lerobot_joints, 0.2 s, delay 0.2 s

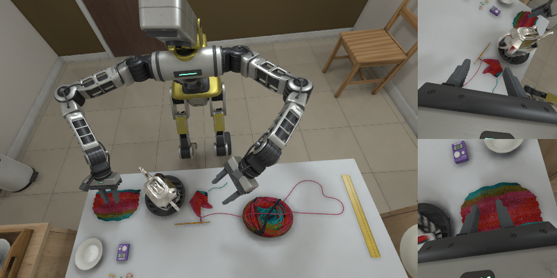R joints 95 65 -108 98 -114 49 45, 560 -353 824, 57 -1 -82, -2 -100 0, 34. L joints 97 40 -90 76 -60 56 -36, 590 103 967, 28 -66 -69, -92 -40 1, 66. Torso joints 301. Camera 772 107 1623, -51 -5 -86, 4 100 -8
{"right_j1.pos": 94.8, "right_j2.pos": 65.1, "right_j3.pos": -107.5, "right_j4.pos": 97.6, "right_j5.pos": -114.2, "right_j6.pos": 49.0, "right_j7.pos": 44.9, "right_grip.pos": 31, "left_j1.pos": 96.8, "left_j2.pos": 39.8, "left_j3.pos": -90.2, "left_j4.pos": 76.4, "left_j5.pos": -60.1, "left_j6.pos": 56.0, "left_j7.pos": -36.3, "left_grip.pos": 60, "t1.pos": 301.2}

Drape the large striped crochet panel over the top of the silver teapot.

{"right_j1.pos": 90.4, "right_j2.pos": 64.0, "right_j3.pos": -108.3, "right_j4.pos": 95.7, "right_j5.pos": -117.7, "right_j6.pos": 44.6, "right_j7.pos": 46.1, "right_grip.pos": 31, "left_j1.pos": 96.8, "left_j2.pos": 39.8, "left_j3.pos": -90.2, "left_j4.pos": 76.5, "left_j5.pos": -60.1, "left_j6.pos": 56.0, "left_j7.pos": -36.3, "left_grip.pos": 60, "t1.pos": 301.2}
